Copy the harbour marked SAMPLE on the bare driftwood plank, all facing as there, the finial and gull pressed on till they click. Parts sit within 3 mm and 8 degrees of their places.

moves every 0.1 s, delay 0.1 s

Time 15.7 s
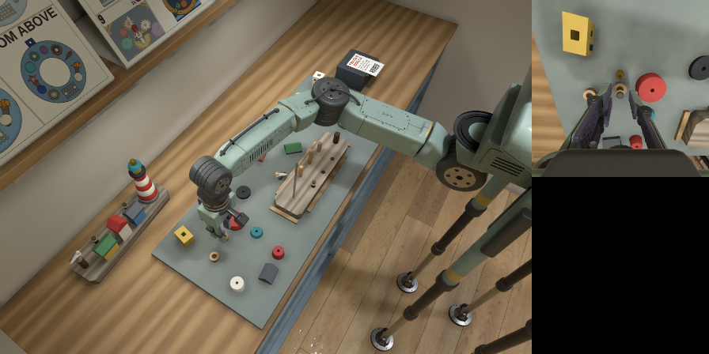C556 R472731364500600500554500584028e539674424

R500506501
hold
R500500500
R500500499500500500472
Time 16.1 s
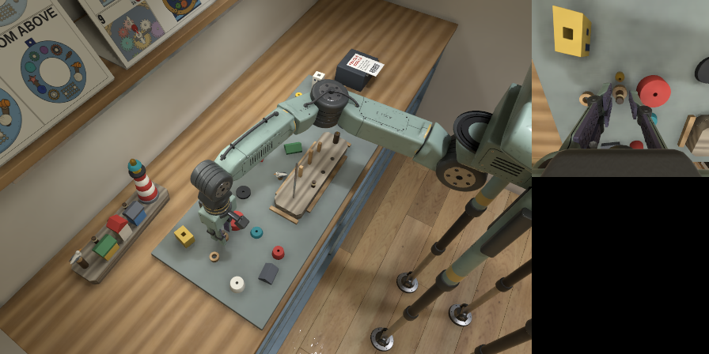C556 R472734365500600500554500584028e539676425

hold
hold
hold
hold
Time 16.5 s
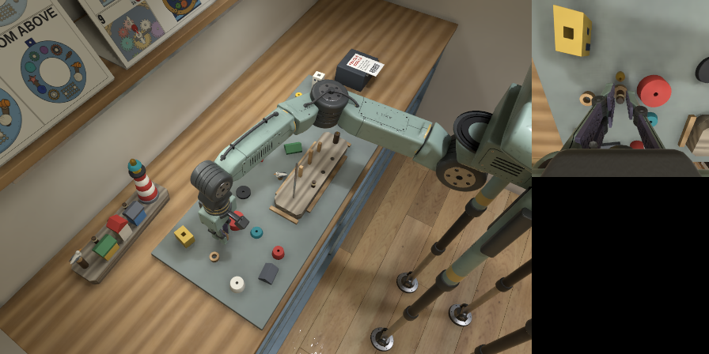C556 R472734364500600500554500584014e539676425

hold
hold
hold
hold
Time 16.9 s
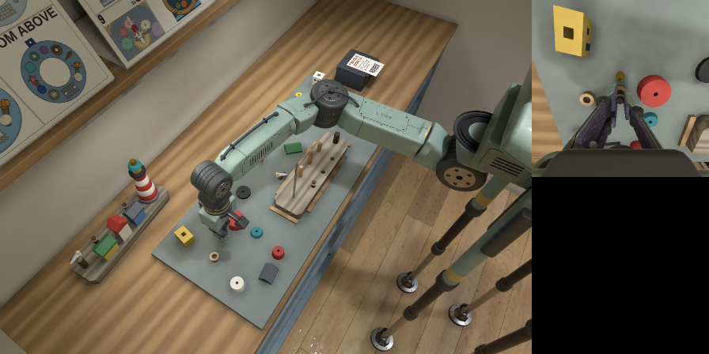C556 R472734364500600500554500584009e539676425

hold
R500493501
R500486502
R504479508e505487506
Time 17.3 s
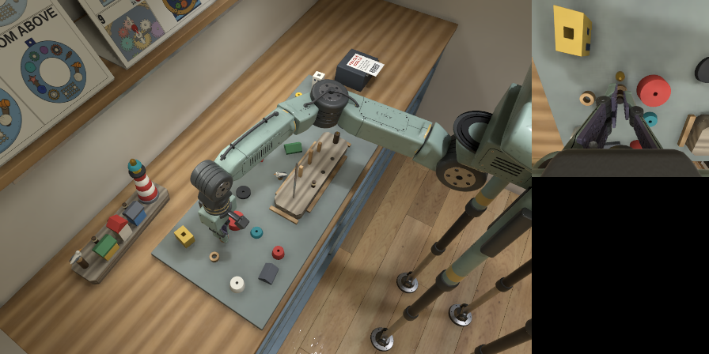C556 R472733365500600500554500584009e539675425

R508476517e510486515
R514478531e517487527
R519484541e523491536
R523488545e527494539
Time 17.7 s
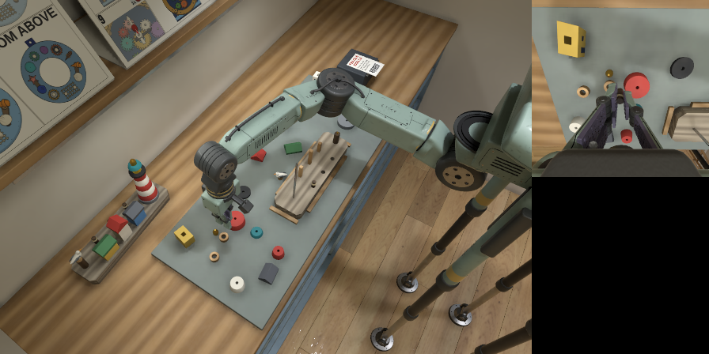C556 R475724372499600500554500584009e543670431

R526489545e530493538
R528490543e532495536
R531490540e534494534
R535490537
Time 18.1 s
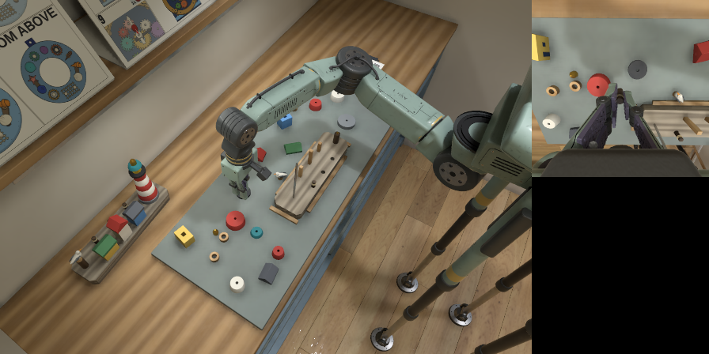C556 R486719391499600500554500584009e556667448

R538489535
R542489531
R545490526e543495526
R546490520e542494522
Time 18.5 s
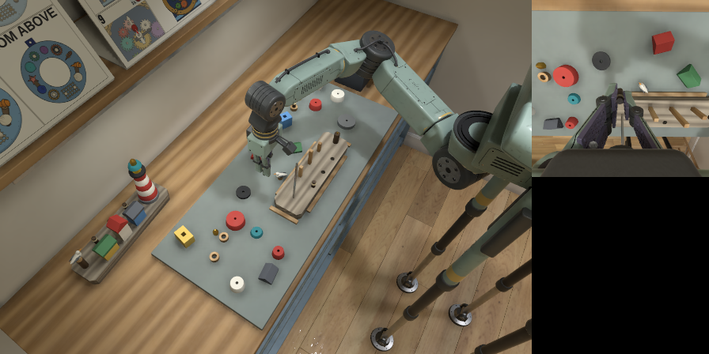C556 R503714406499600500554500584009e573666462

R548490516e542496519
R550491511e541498516
R551495507e541500514
R549505505e540505513
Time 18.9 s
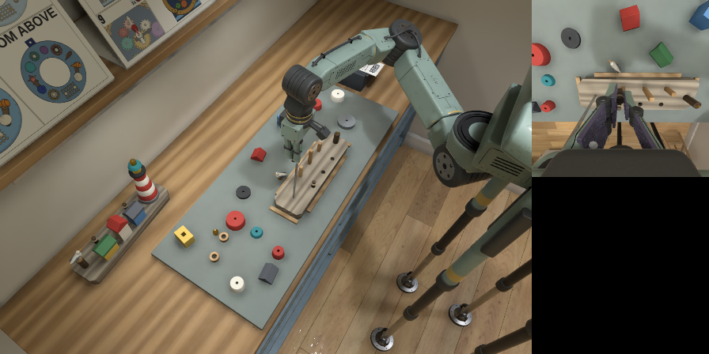C556 R523710414499600501554500584009e592664471

R544516504
R532529503
R518536501
R507530500
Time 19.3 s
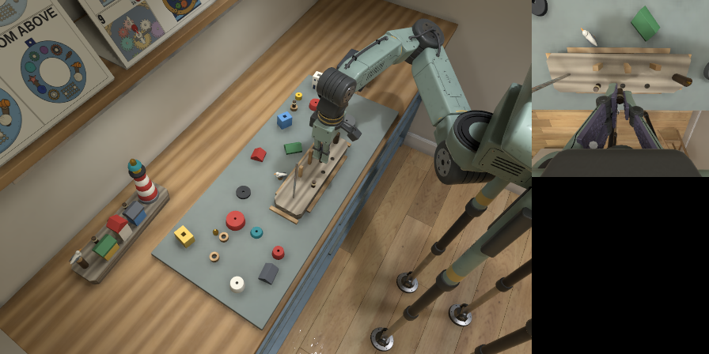C556 R542716415499600501554500584009e608669476

R502519500
R500509500
R500502500
hold
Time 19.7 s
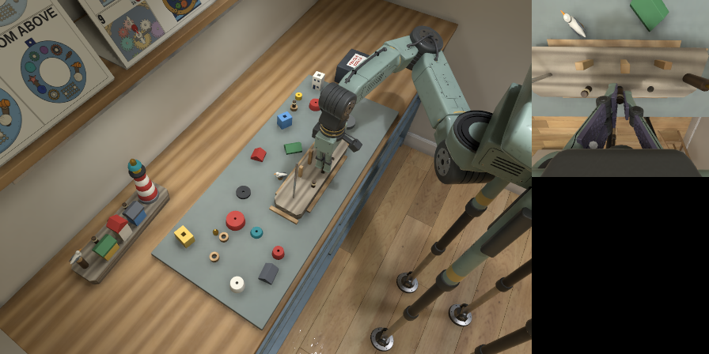C556 R543726416500600500554500584009e609674477

hold
R500501500
R500502500
R500504500
R500505500
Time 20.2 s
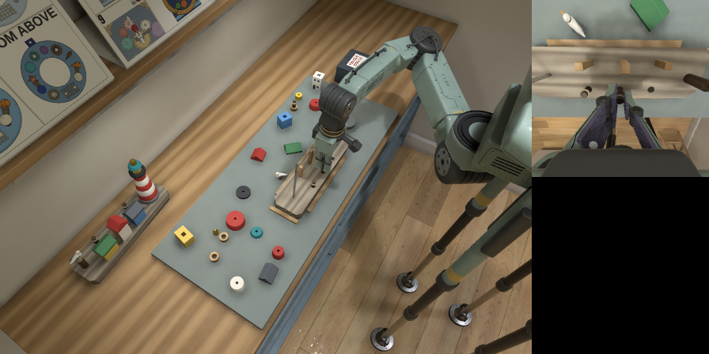C556 R543726416500600500554500584009e609674477

R500505500
R500505500
R500506499
R500506499e501499500
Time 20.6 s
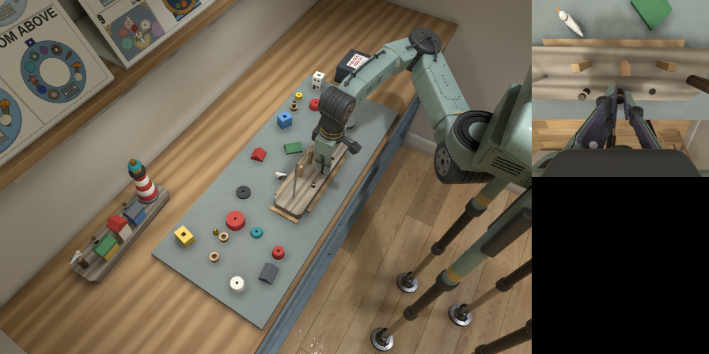C556 R544728416500600500554500584009e609675477

R500505500
R500505501
R500504500
hold
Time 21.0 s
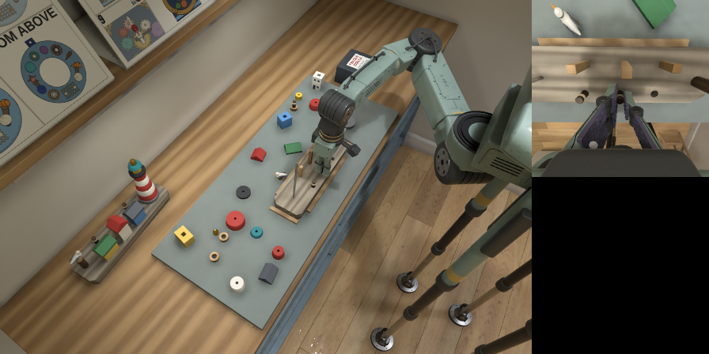C556 R543731416500600500554500584009e609675477

hold
R500501500500500500510
hold
hold
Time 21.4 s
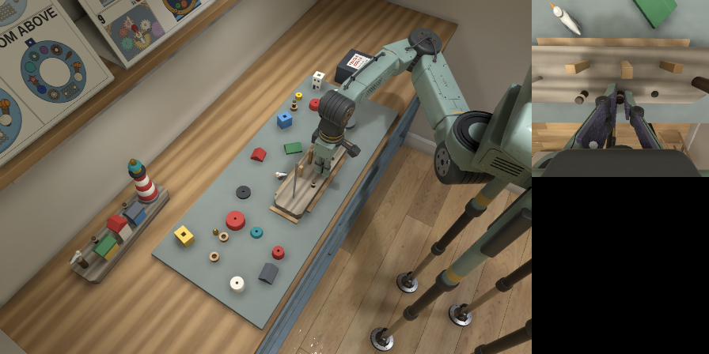C556 R544731415500600501554500584013e609675477

hold
hold
hold
R500493500
R500483500
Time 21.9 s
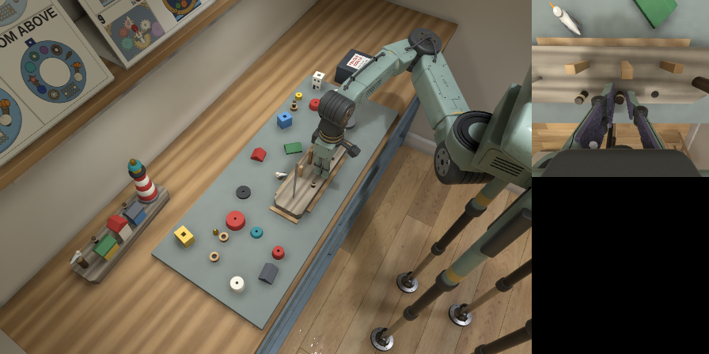C556 R544731415500600500554500584019e609675477

R500469502
R499460505500500500509
R496454514
R494457525e511480497
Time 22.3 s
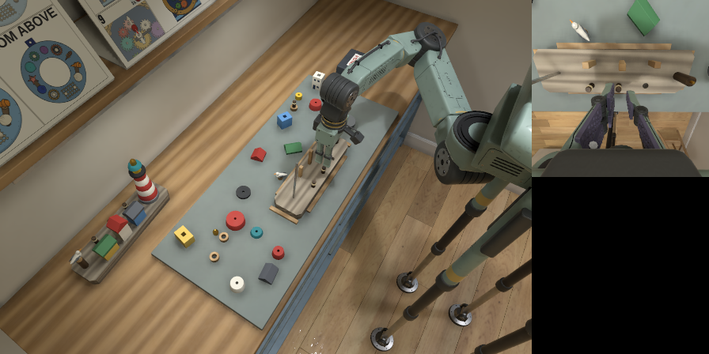C556 R543717417499600500554500584021e610670476

R490470538e520475496
R487486548e520486498
R487501552e514503501
R486509555e510513504
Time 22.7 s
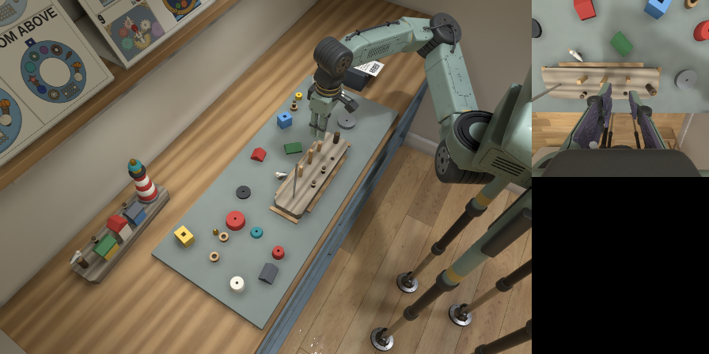C556 R539706434500600500554500584028e616663475

R486513554e506511503
R487514552e505496499
R487514554e503495499
R487513554e498503501
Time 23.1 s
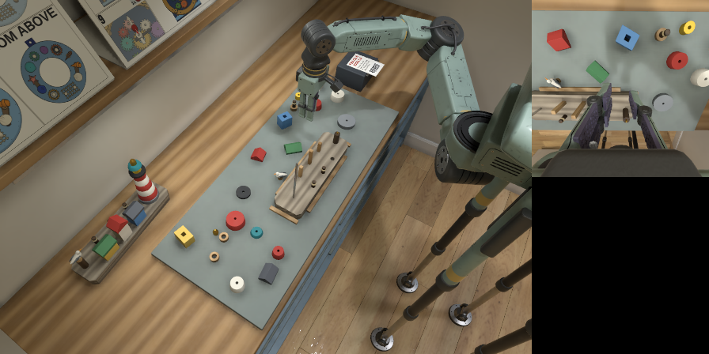C556 R533711457500600499554500584028e620666476

R486514554e493510502
R486515552e490511502
R487519547e489512502
R490523540e490512502
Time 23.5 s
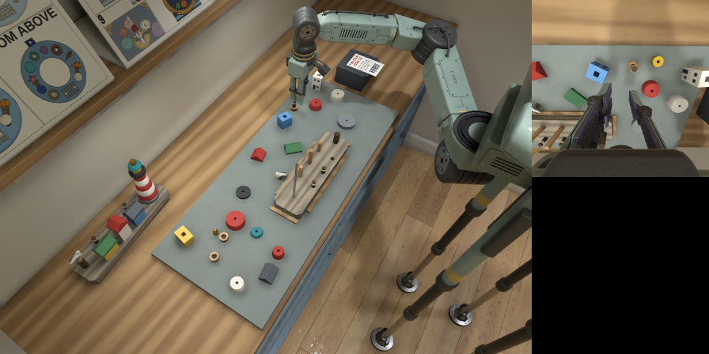C556 R527717480500600499554501584028e617669477

R493523524
R497519510
R499510501
hold
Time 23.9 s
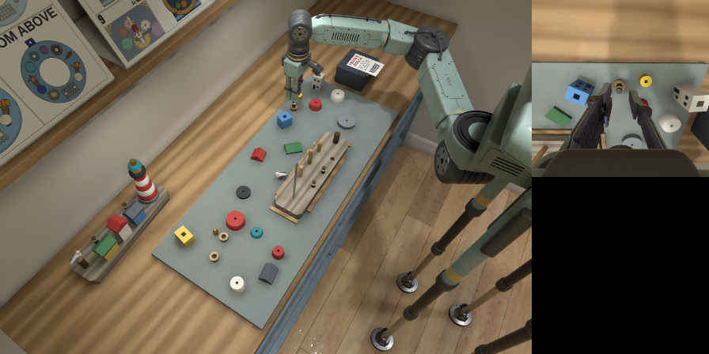C556 R525726489500600500554500584028e614674478

R500501500
R500501500500500500500
hold
R500500500
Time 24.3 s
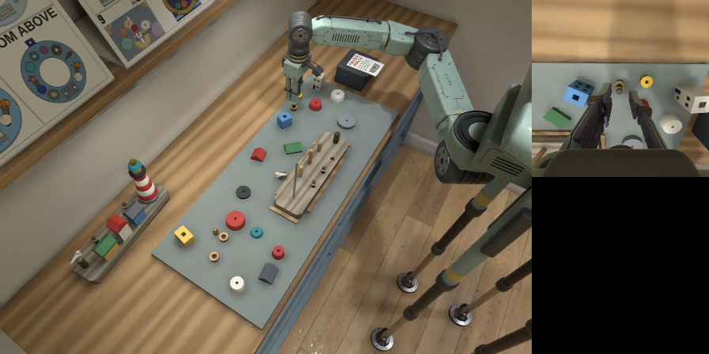C556 R525726489500600500554500584028e614674478

R500502500
R500506499
R500511499
R500516500
R500517500
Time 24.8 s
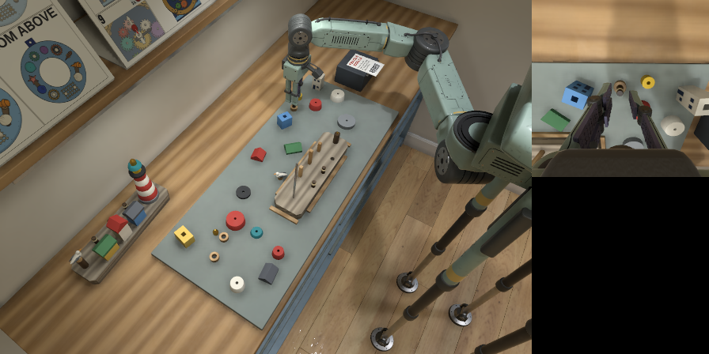C556 R525729488500600500554500584028e614676478

R500514500
R500508500
hold
hold
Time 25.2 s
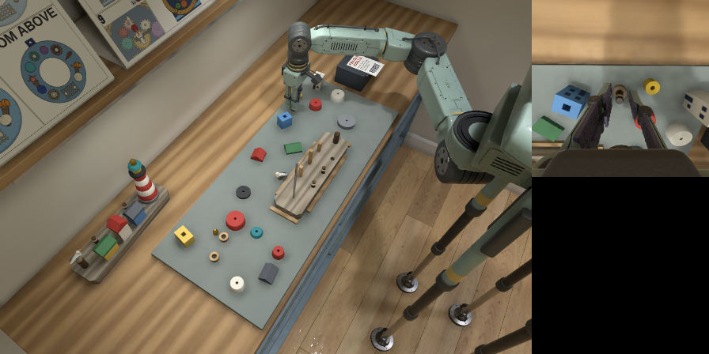C556 R525734488500600500554500584028e614679478

R500500500500500500472
hold
hold
hold
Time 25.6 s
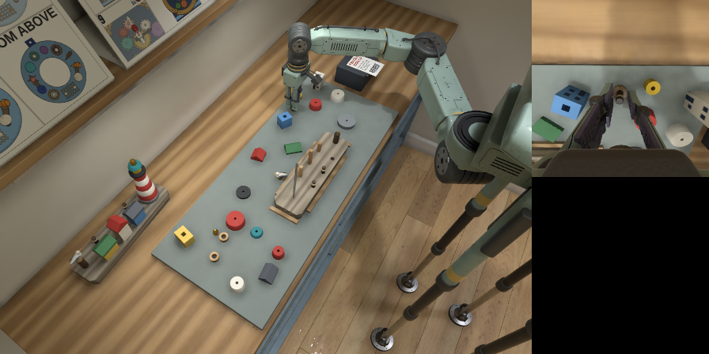C556 R525735488500600500554500584020e615679478

hold
hold
hold
hold
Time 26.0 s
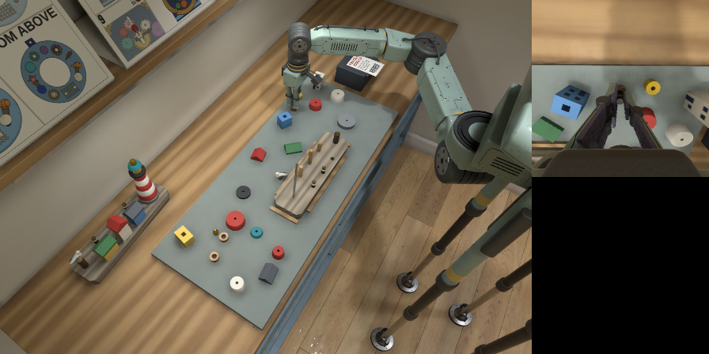C556 R525735488500600500554500584009e614679478

hold
hold
R500493500e501492499
R501484498
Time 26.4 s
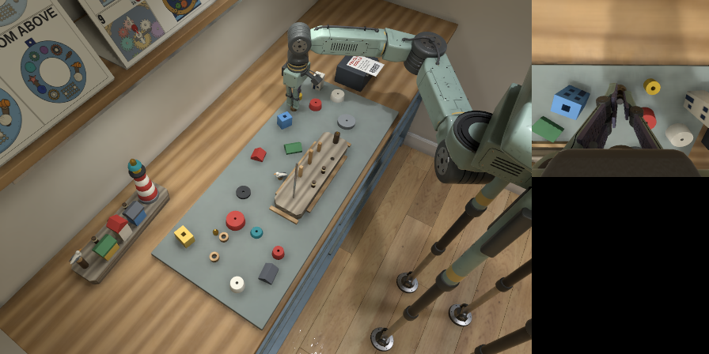C556 R525734488500600500554500584009e614679478

R505476490500504500500
R509473480500509500500
R513475470500514500500
R516481463499517500500e515486498
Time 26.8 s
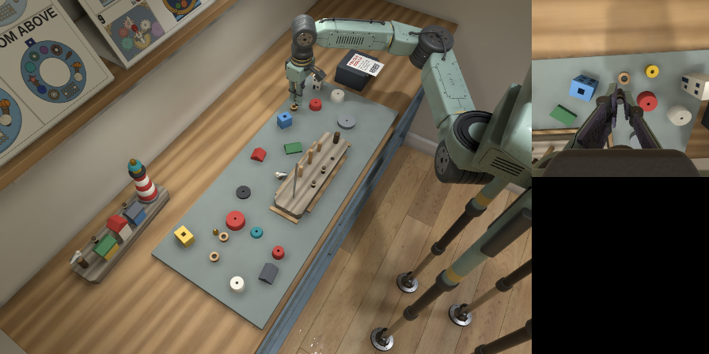C556 R528724482499600501562500579009e617674478

R517486462499518499500e515485497
R517487461499519499500e514484496
R517488460499519500500
R518488460499519500500
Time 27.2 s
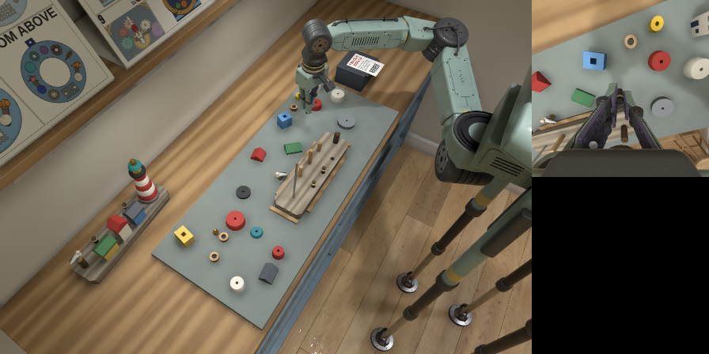C556 R535718465500600501581500559009e624667476

R518488460499519499500
R518488460499520499500e509482494
R517490460499519500500e509480493
R517492460499519500500
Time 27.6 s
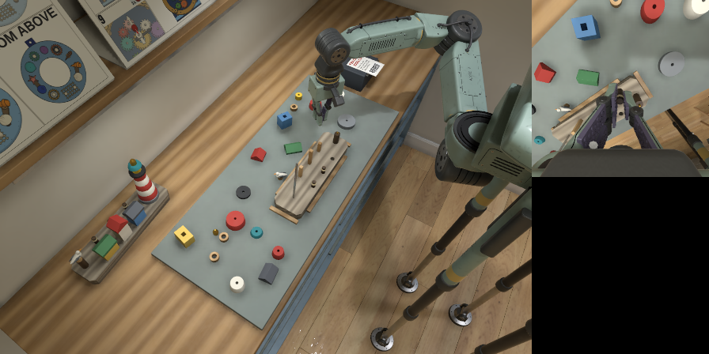C556 R543712448500600501594500533009e629660474

R518500460499519500500e503496498
R517510462499519500500e499507502
R512523471499517500500e498510504
R508533480499514500500e496508503
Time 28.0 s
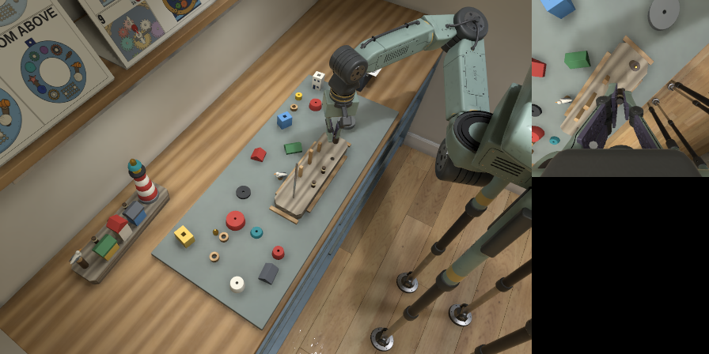C556 R550714432500600501600500506009e631657473

R504530490499508500500
R501521497
R500509500500501500500
R500503500
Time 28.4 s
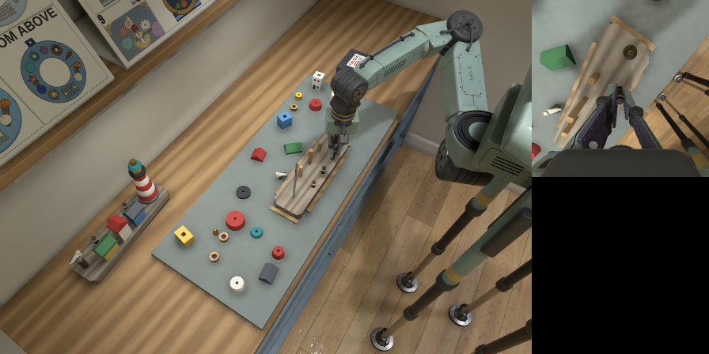C556 R552725428500600500600500495009e629661474

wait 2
R500500500
R500502499
R500503499
R500504500
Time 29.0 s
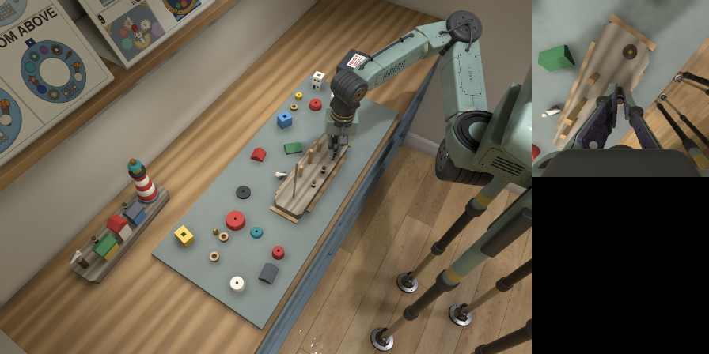C556 R552726428500600501600500495009e629661474

R500505500
R500506500
R500506500
R500505500
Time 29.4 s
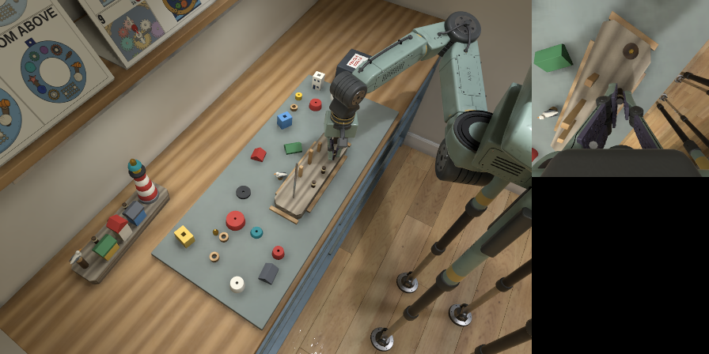C556 R552728428500600501600500495009e629662475

R500505500
R500506500
R500505500
R500503500
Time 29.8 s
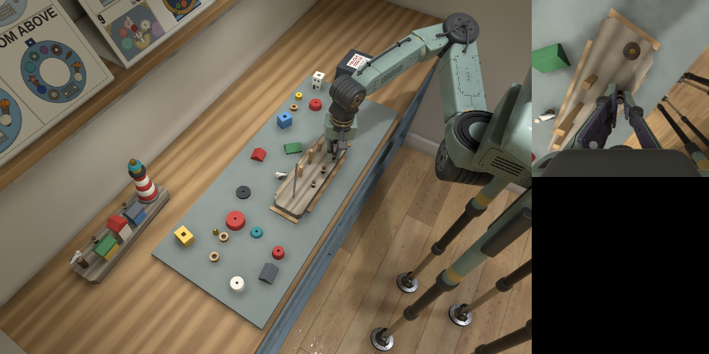C556 R552731428500600501600500495009e628663475

hold
hold
R500500500
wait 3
R500500500500500500511
hold
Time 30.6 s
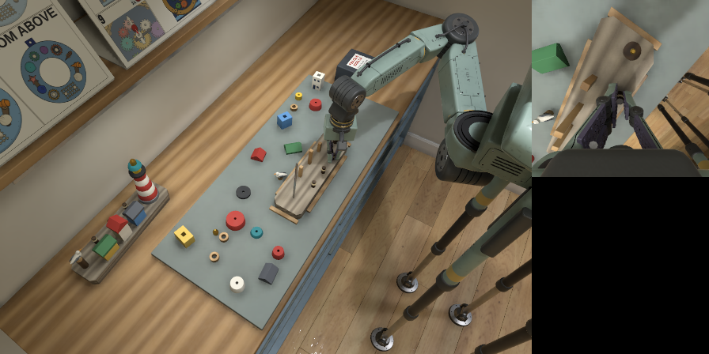C556 R552731428500600501600500495009e628663475

hold
hold
hold
hold
R500493500
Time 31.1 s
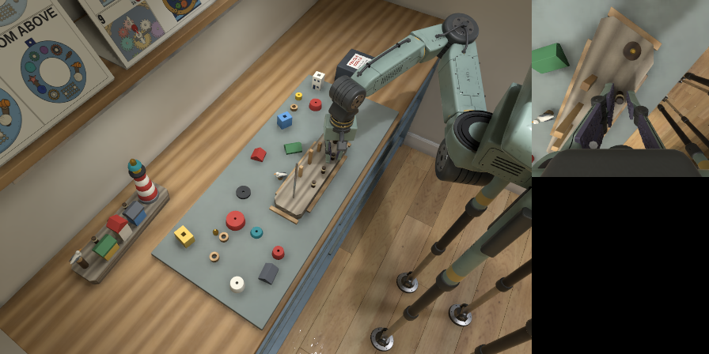C556 R552731428500600501600500495020e628663475

R499486500
R497476503500503500500
R494470507500507500500
R487474515500512500500
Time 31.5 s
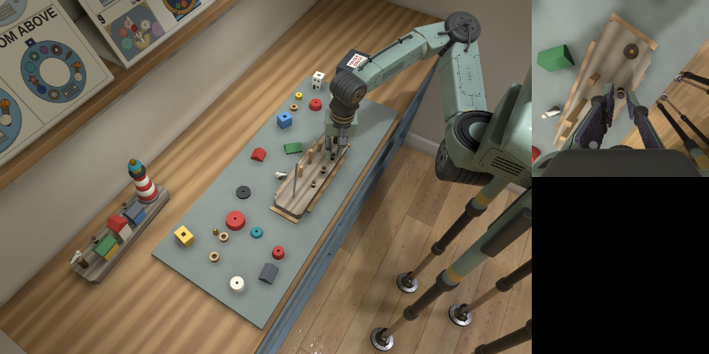C556 R551725428500600501600500493020e629661474

R481482522500516500528
R478490526500518500500e492490497
R478495527500518500500e489501501
R476498528500519500500e484512505
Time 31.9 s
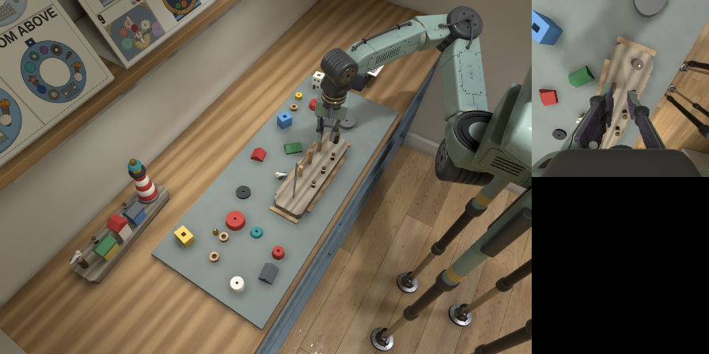C556 R544717437500600500596500472025e627656473

R476502528500519500500e484510504
R477503528500518500500
R477502528501518501500
R477502527501518501500
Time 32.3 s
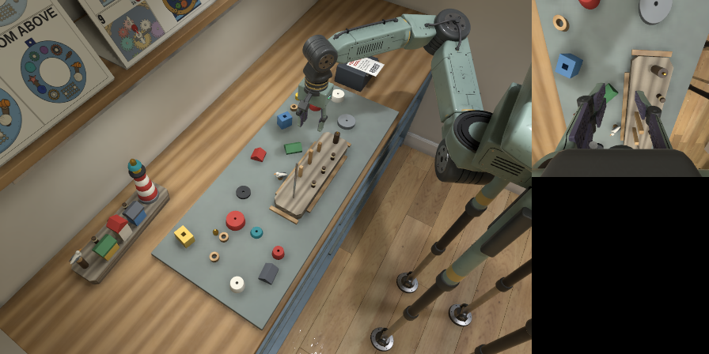C556 R534716449501600499584499446048e620659474

R477503527501518501500
R477504528501518501500
R477505528501518500500e482500498
R478510525500516500500e481501498
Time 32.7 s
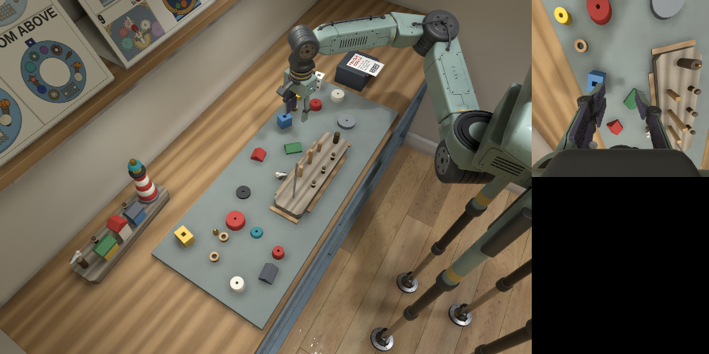C556 R524718461500600500567500425048e613660474

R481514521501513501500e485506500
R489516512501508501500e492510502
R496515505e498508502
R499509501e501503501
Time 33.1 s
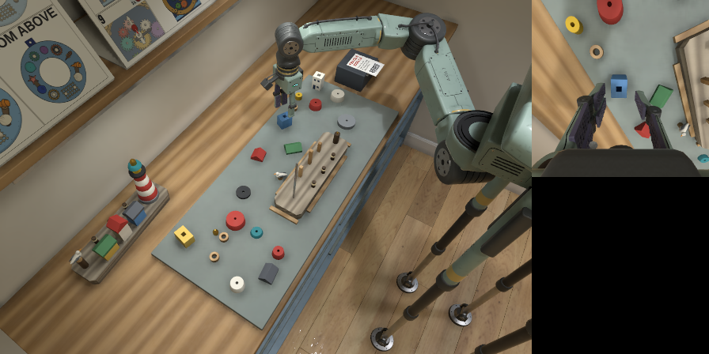C556 R516723470501600500551500414048e606663474

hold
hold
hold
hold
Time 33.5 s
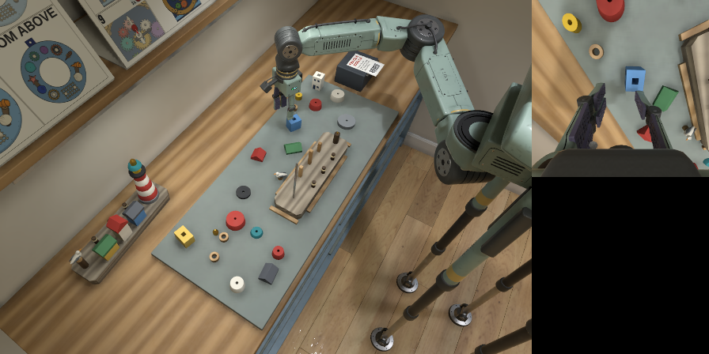C556 R516725470500600500551500414048e606664474

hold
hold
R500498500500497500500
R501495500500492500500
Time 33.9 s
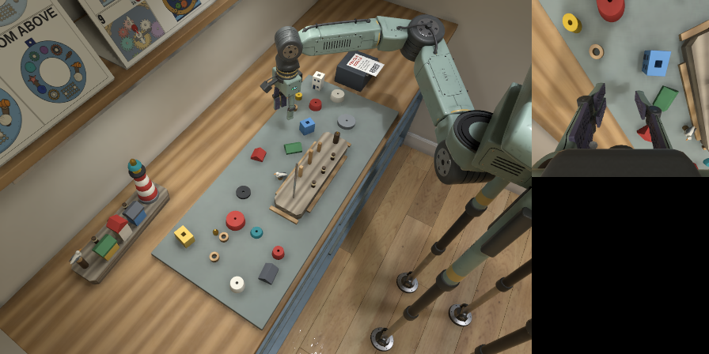C556 R516725470500600500551500414048e606664474

R501493500500485500500
R501492499500479500500
R502492499500474500500
R503493499500472500500e502499500
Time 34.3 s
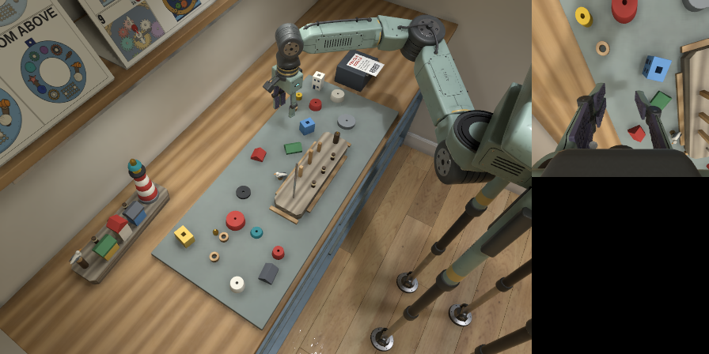C556 R516722470500600500568500426048e607664475

R504494498500471500500
R505494498500470500500
R507496498500470499500
R507498497500471499500e504502501
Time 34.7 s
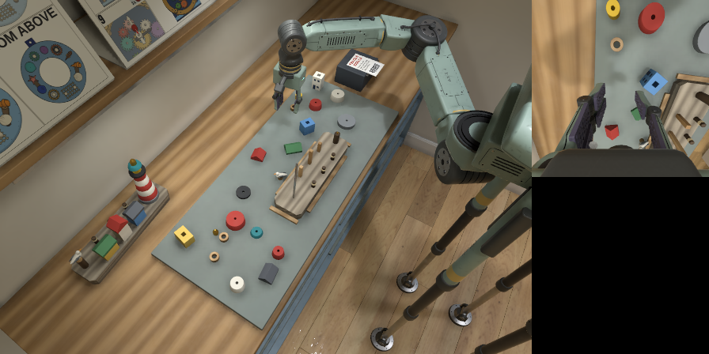C556 R518720469499600500592501462048e608665475

R508500496500471500500e507504502
R507502497500471500508e507505502
R506505498500471500500e504506502
R504506498500471500500
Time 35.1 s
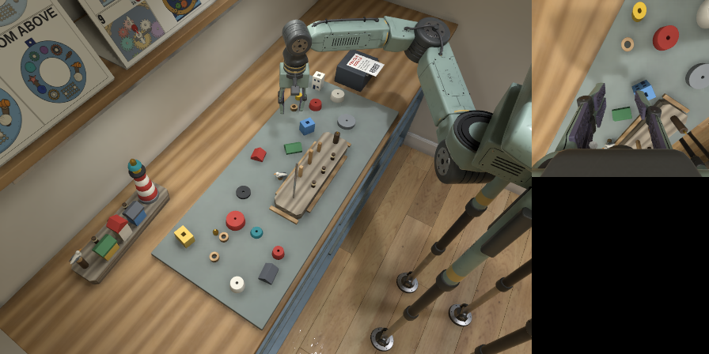C556 R521719468500600500600500505048e611667476

R503507499500473500500
R502508500500476499500
R501510500500484499500
R500511499500493500500
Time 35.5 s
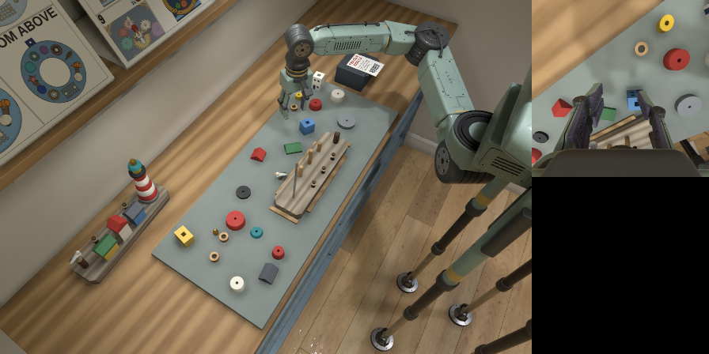C556 R523722467500600500590500544056e612671477

R500508500
hold
R500500500
hold
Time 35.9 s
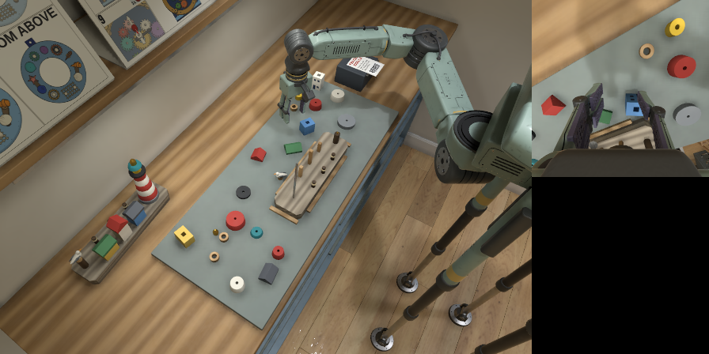C556 R523726467500600500587500550056e612673477

R500499500
R501494500
R504489499e504492499
R514486495e513489499
R524486491e521490499
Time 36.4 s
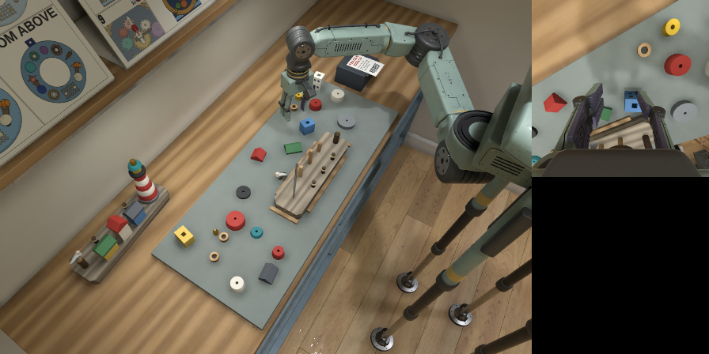C556 R524722467500600500587500549056e613671477

R526497490500501500500
R522509492
R512515496
R504514498
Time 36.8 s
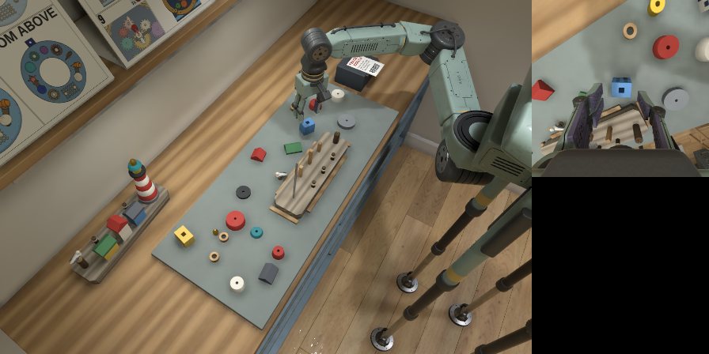C556 R534723463499600501587500549056e623670477

R501509499
hold
hold
R499504500
R499510500
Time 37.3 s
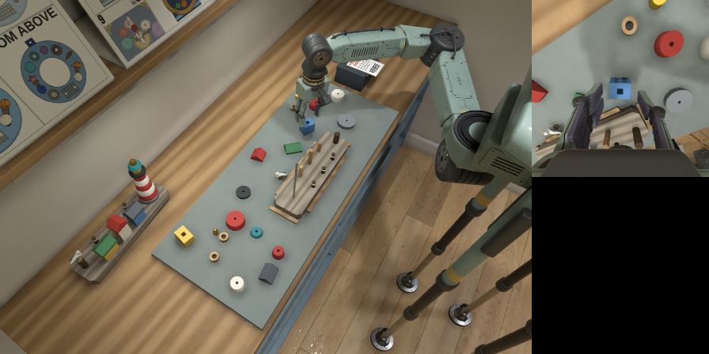C556 R535726463500600500587500549056e623672478

R500516500
R500519500
R500518500e501506501
R500513499
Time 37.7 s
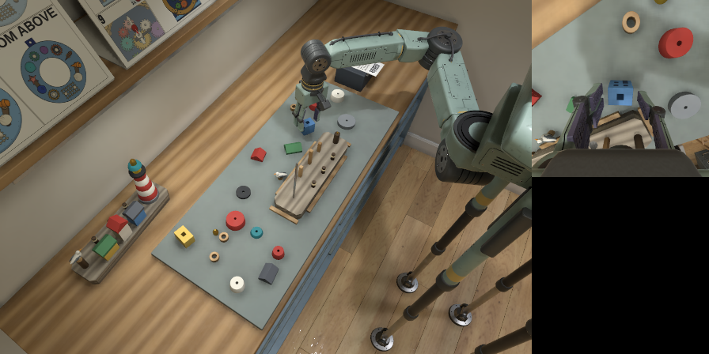C556 R534732463500600500587500549056e623676478

R500506500
R500502500
hold
R501500500500500500471
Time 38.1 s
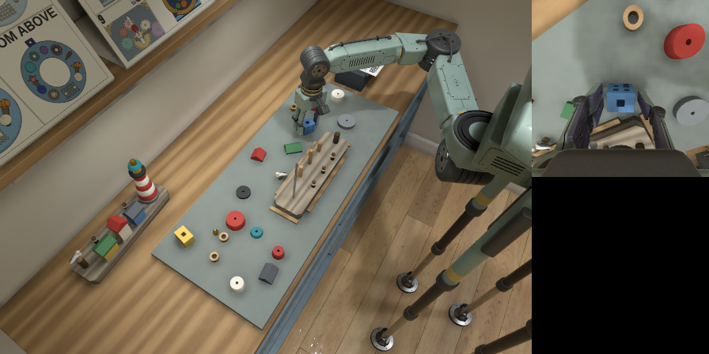C556 R534735463500600500587500549056e623677478

hold
hold
hold
hold
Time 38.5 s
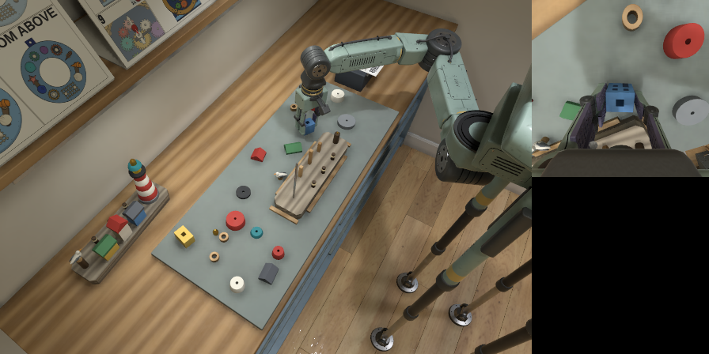C556 R535735463500600500587500549040e624677478

hold
hold
hold
hold
